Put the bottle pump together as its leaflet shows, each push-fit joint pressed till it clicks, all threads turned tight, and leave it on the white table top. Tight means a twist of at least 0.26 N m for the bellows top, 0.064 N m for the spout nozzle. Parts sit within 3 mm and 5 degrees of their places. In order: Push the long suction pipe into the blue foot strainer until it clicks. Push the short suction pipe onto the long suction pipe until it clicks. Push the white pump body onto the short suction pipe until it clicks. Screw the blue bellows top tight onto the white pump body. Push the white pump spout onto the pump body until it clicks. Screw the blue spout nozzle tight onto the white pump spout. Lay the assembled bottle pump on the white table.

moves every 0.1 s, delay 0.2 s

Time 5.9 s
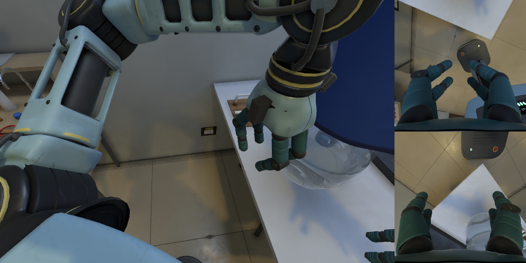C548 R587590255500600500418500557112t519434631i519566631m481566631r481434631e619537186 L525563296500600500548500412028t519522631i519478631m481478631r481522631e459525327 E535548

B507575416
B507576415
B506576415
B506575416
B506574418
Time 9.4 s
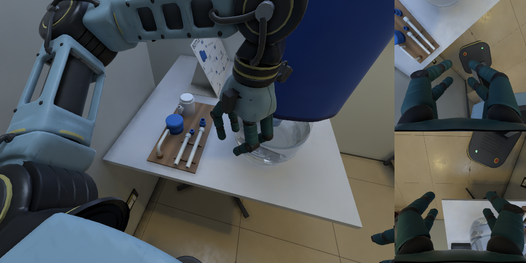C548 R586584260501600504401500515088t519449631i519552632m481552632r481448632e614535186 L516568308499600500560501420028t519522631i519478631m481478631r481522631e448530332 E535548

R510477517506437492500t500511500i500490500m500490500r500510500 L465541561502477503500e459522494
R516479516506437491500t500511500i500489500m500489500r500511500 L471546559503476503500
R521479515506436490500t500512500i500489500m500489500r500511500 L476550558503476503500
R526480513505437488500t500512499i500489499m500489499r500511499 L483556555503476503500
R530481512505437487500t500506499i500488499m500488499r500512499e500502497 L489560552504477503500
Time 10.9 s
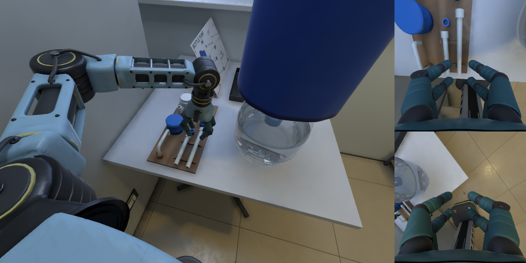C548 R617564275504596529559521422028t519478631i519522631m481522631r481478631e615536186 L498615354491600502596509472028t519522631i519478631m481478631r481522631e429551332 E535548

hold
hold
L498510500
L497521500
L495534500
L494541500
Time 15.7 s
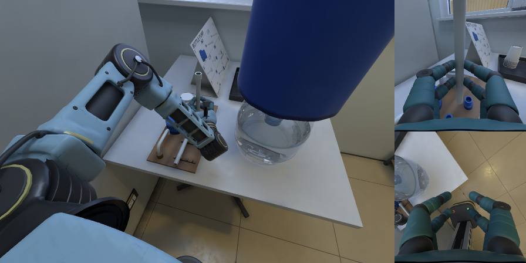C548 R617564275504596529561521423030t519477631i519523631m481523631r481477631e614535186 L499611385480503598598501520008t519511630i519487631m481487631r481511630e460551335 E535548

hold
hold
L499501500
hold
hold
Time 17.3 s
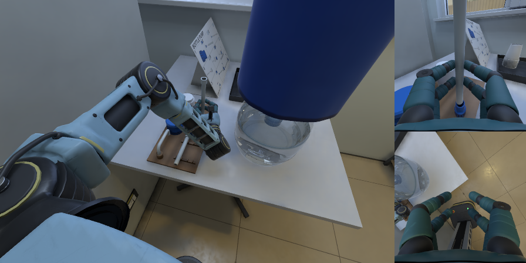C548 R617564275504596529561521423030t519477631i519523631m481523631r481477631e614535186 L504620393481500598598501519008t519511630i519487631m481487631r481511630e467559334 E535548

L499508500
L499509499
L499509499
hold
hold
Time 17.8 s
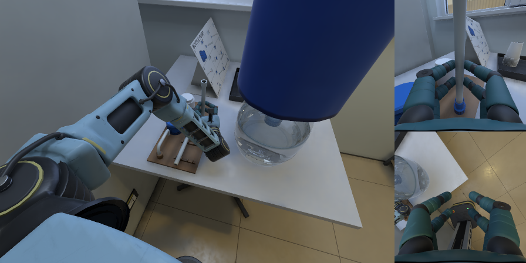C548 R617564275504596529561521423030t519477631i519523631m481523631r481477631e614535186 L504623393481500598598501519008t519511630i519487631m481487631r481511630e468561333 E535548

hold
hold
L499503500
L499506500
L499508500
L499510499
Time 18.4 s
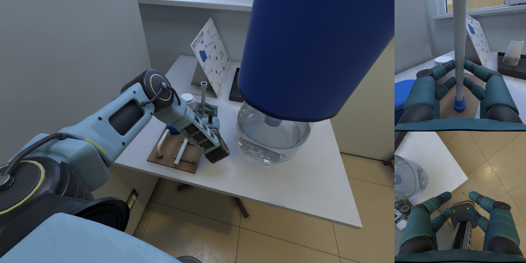C548 R617564275504596529561521423030t519477631i519523631m481523631r481477631e614535186 L504625393481500598598501519008t519511630i519487631m481487631r481511630e469563333 E535548

L499513499t500473484i500544462m500544462r500460468
L499514500
L499514500t500471481i500543465m500543465r500459466
hold
hold
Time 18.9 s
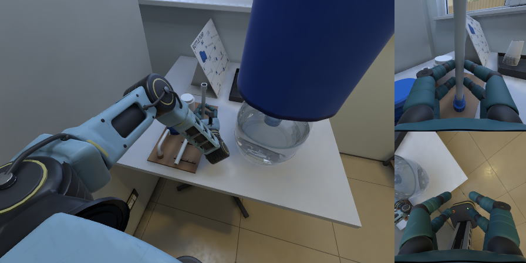C548 R617564276504595530561521424030t519477631i519523631m481523631r481477631e615535188 L504626394481499598598501519008t519511630i519487631m481487631r481511630e470565334 E535548

L499503503499500500500
hold
hold
L499503501
hold
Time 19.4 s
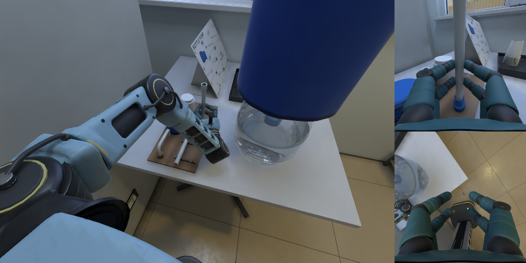C548 R617564276504595530561521423030t519477631i519523631m481523631r481477631e615535188 L504626394481499598598501519008t519511630i519487631m481487631r481511630e470565334 E535548

hold
L498502500
L498501500
L498500500
L498499500
L498498499
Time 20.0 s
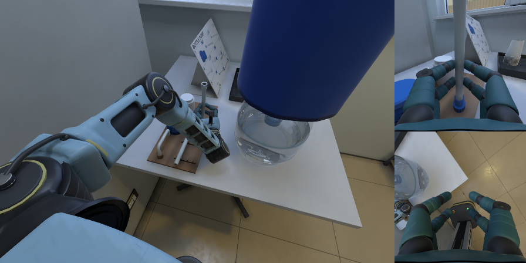C548 R617564275504595529561521423030t519477631i519523631m481523631r481477631e614535187 L504625394480499598598501520008t519511629i519487631m481487631r481511630e470564333 E535548

L498500499
L498502498
L498504498
L499505498500500499500
R499500500 L499507499
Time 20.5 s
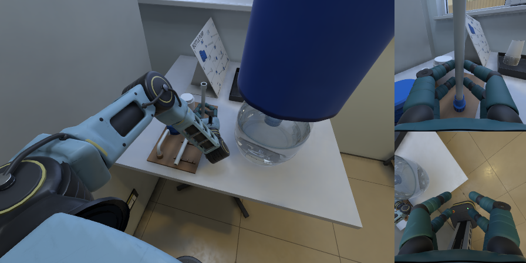C548 R617564275504596529561521423030t519477631i519523631m481523631r481477631e614535186 L504625393481499598598501519008t519511629i519487631m481487631r481511630e469564333 E535548

L499508499
hold
hold
hold
L499509499
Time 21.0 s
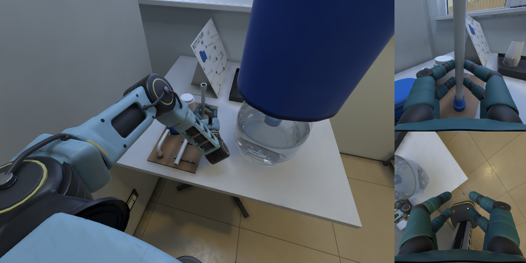C548 R617564275504595530561521423030t519477631i519523631m481523631r481477631e615535187 L504626394480498598598500520008t519511629i519487631m481487631r481511630e470565333 E535548

L499511499
hold
hold
hold
L498502499
L498493499
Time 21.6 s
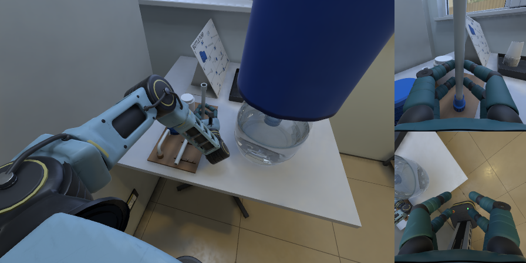C548 R617564276504595530561521423030t519477631i519523631m481523631r481477631e615535188 L504626394480498598598500520008t519511629i519487631m481487631r481511630e470566334 E535548

L498480500
L499467499
L499456498
R496499497501499500500 L498454496
R485504500502491501500 L498459490499501498500
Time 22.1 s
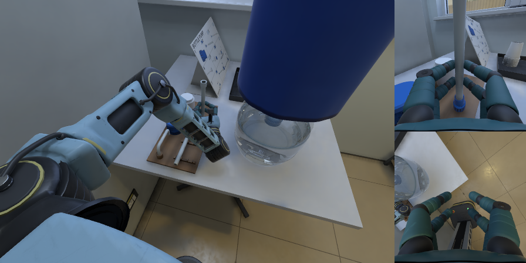C548 R617564275504596529561521423030t519477631i519523631m481523631r481477631e614535186 L504621392481500598598500519008t519511629i519487631m481487631r481511630e468560333 E535548

R472510504503481503500 L498467481498503496500e485471502
R455516507505469505500 L497477463495505492500
R443520510508460506500 L498487446492507489500
R436524515512454506500 L504498433490508487500
R435527520515452506500 L511505428490509486500
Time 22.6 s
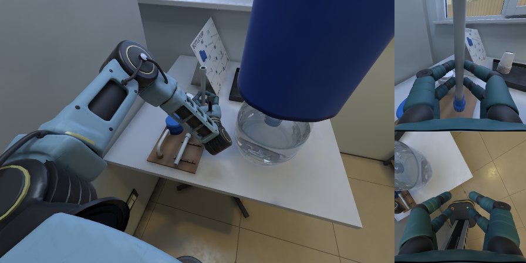C548 R610567276497595532572524435030t519477631i519523631m481523631r481477631e615537185 L503606387484503599599497516008t519511629i519487631m481487631r481511630e461548335 E535548

R436530526519452506500 L519511427490508486500e515508499
R438532530522453506500e505510520 L526514428490507487500e537503495
R439534535525454506500e506511527 L531517430490506488500e557497487
R441535538528455505500 L535519431491506489500e569493480
R443537542530457505500 L538521433491505490500e575493471
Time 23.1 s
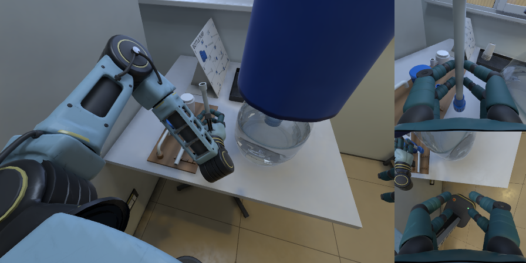C548 R585577285467587538593537496030t519477631i519523631m481523631r481477631e616541189 L509608360497519598598480506008t519510629i519487631m481487631r481511630e462547335 E535548

R446538544532460505500 L540522434491505491500e576493462
R448538546534464504500 L543524436491504492500e570498458
R450537545533468504500 L544524438491504492500e561505456
R453534540526477503500 L545525439491503492500e549516460
R458531532518486502500 L543523442492503493500e539521464
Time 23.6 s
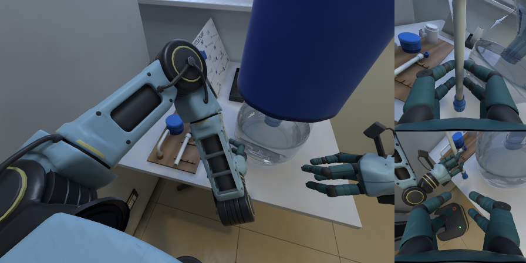C548 R561592301438568540573531561030t519477631i519523631m481523631r481477631e618549206 L525617334508529595595468502008t519510629i519487631m481487631r481511630e490544324 E535548

R467524522510493501500 L535519452493503494500e528522471
R476517514 L526514464495503496500e518517480
R485510508 L515508479497502497500
L507504490
hold
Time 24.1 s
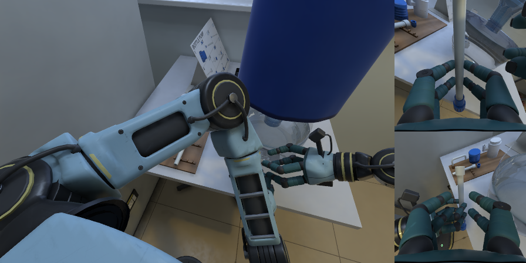C548 R546603313427556539556516581030t519477631i519523631m481523631r481477631e614560221 L541625313514537592591459502008t519510629i519487631m481487631r481511630e506552310 E535548

hold
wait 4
R498499499
hold
hold
hold
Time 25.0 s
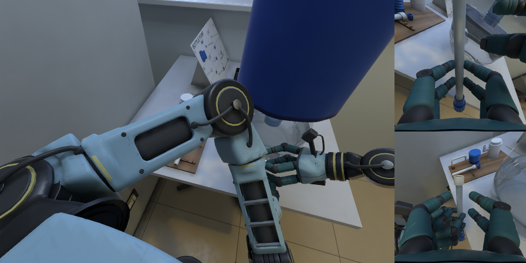C548 R544604315427556540556515581030t519477631i519523631m481523631r481477631e614560223 L543626311516538591591458502008t519510629i519487631m481487631r481511630e507553309 E535548

R494503502501500500500
R490507505
R484512507
R482514509502501500500
R481514509
R483512508
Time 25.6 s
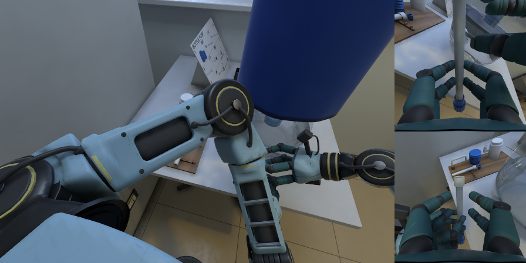C548 R542606316427555540556515581030t519477631i519523631m481523631r481477631e613561225 L543626311516538591591458502008t519510629i519487631m481487631r481511630e507553309 E535548

R488508505501500500500
hold
hold
hold
hold
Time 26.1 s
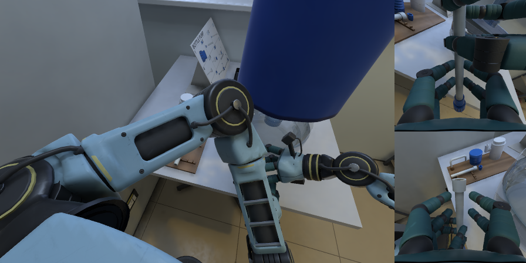C548 R537610319427555542557513581030t519477631i519523631m481523631r481477631e611564229 L543626311516538591591458502008t519510629i519487631m481487631r481511630e507553309 E535548

R498500499501500500500t500504500i500495500m500495500r500505500
R497501500
Rt500505500i500495500m500495500r500505500
Rt500504500i500495500m500495500r500505500
Rt500504500i500495500m500495500r500505500
Rt500504500i500495500m500495500r500505500
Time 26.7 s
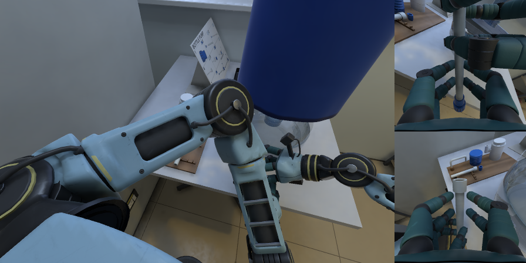C548 R536611319427554542556513582021t519482631i519518631m481518631r481482631e610564229 L543626311516538591591458502008t519510629i519487631m481487631r481511630e507553309 E535548

Rt500504500i500495500m500495500r500505500
Rt500500501i500498500m500495500r500500499
Rt500506498i500490496m500490496r500511496
Rt500519490i500472484m500472484r500529484
Rt500529481i500459469m500460469r500542469
Rt500530480i500457465m500458465r500544465
hold
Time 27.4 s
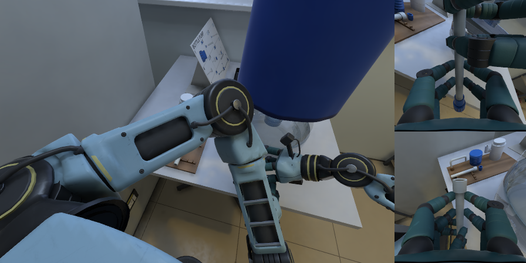C548 R536611319427554542556513582010t519486631i519513631m481512631r481486631e610564229 L543626311516538591591458502007t519510629i519487631m481487631r481510630e507553309 E535548

Rt500528482i500458466
Lt500485492i500526486m500526486r500477487
Lt500501500i500501500m500499500r500499500
R499499499 Lt500502500i500498500m500498500r500502500
Lt500503500i500496500m500496500r500504500
Lt500507500i500493499m500494499r500508500
Lt500509501i500493499m500494499r500509500
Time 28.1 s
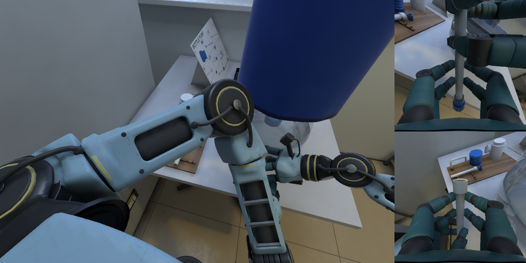C548 R536611319427554542556513582008t519488629i519512630m481512631r481488630e610564229 L543626311516538591591458502012t519513630i519485631m481484631r481512630e507553309 E535548

Lt500507501i500495500m500496500r500507501
Lt500503501i500498500
hold
hold
hold
hold
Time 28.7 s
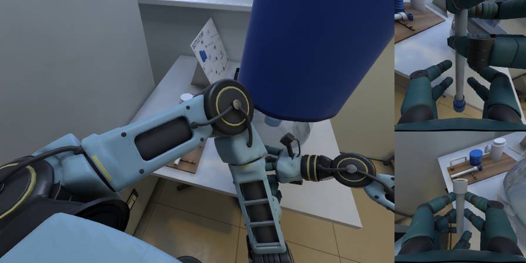C548 R536611319427554542556513582008t519488629i519512630m481512631r481488630e610564229 L543626311516538591591458502028t519522631i519478631m481478631r481522631e507553309 E535548

L498497494
L497494486
L493492479498500501500
L487492475495501504500
L477500483488502510500
L464513499479504518500
L453523516470506524500
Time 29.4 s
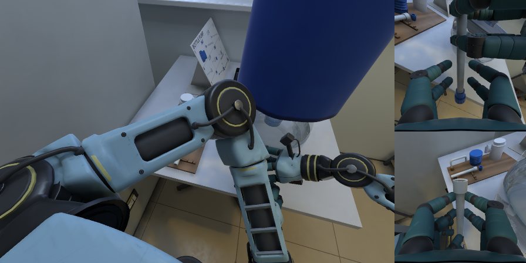C548 R536611319427554542556513582008t519488629i519512630m481512631r481488630e610564229 L541625305516541590591459502028t519522631i519478631m481478631r481522631e507553308 E535548

L446529527464508528500
L442527535461510527500
L440523541460512525500e397477552
L441515547462513521500e379492543
Rt500528483m500458464 L444507552464513517500e370510528
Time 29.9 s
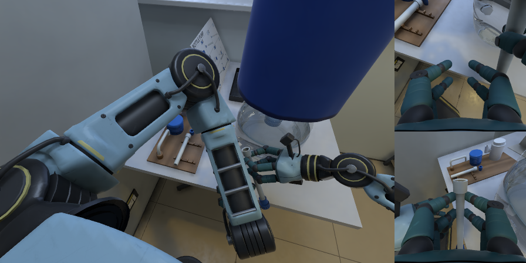C548 R536611319427554542557513582008t519488629i519512630m481512631r481488630e610564229 L524634310504574567600491504028t519522631i519478631m481478631r481522631e489546324 E535548

L447500557469512513500e376518511
L449493561473511511500e399514496
L452486564477510508500e421509488
L457479565481508506500e442507486
L462477563485507504500
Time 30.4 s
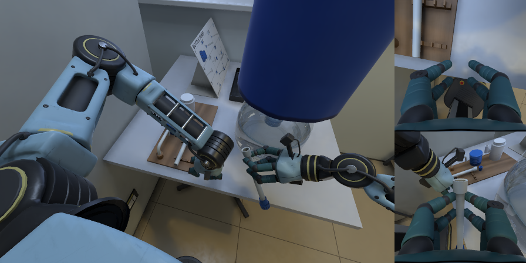C548 R536611318427554542557513581008t519488629i519512630m481511630r481488630e611564229 L502637330491596526598513485028t519522631i519478631m481478631r481522631e443547334 E535548

L467483557489505503500
L475492544493504503500
L485502527496503502500
L492507513
L497507504
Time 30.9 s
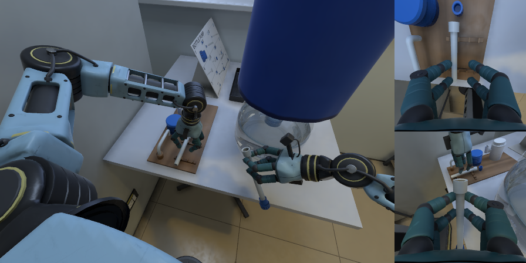C548 R536611319427554542557513582008t519488629i519512630m481511630r481488630e611564229 L487631353487599505595514474028t519522631i519478631m481478631r481522631e426549330 E535548

L499504500
hold
hold
hold
hold
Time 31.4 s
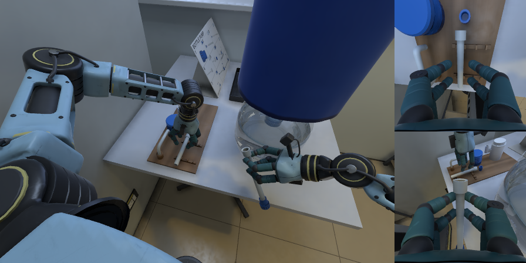C548 R536611319427554542556513582008t519488629i519512630m481511630r481488630e611564229 L485633357486599504595514472028t519522631i519478631m481478631r481522631e426550330 E535548

hold
hold
L501499498
Rt500527484i500458465
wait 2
L500499499
hold
L500500499
L499508499
L497516500
L496523500
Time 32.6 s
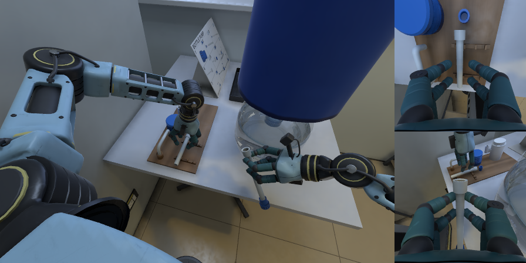C548 R536611319427554542556513582008t519488629i519512630m481511630r481488630e611564229 L485633357486599504595514472028t519522631i519478631m481478631r481522631e426550330 E535548

L496525500501499500500
L497523500
L497519499
L498512500500500500500
hold
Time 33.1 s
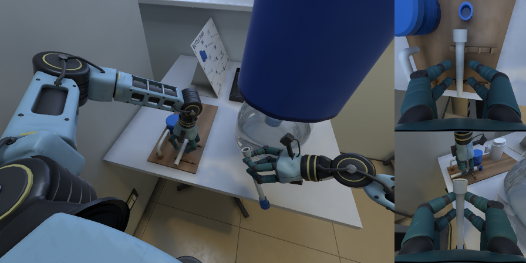C548 R536611319427554542557513582008t519488629i519512630m481511630r481488630e611564229 L484641357486599504595515473028t519522631i519478631m481478631r481522631e428552331 E535548

hold
hold
hold
L500500499t500496500i500504500m500505500r500495500
L500500499501501500500
Lt500496500i500504500m500505500r500495500
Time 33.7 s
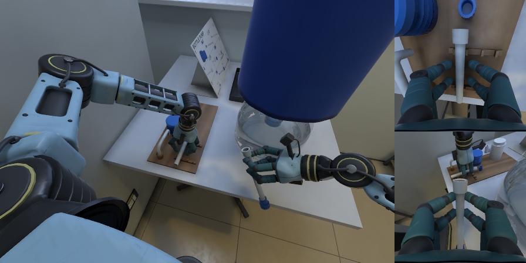C548 R536611319427554542557513582008t519488629i519512630m481511630r481488630e611564229 L484644357486599504595515473028t519522631i519478631m481478631r481522631e428554331 E535548

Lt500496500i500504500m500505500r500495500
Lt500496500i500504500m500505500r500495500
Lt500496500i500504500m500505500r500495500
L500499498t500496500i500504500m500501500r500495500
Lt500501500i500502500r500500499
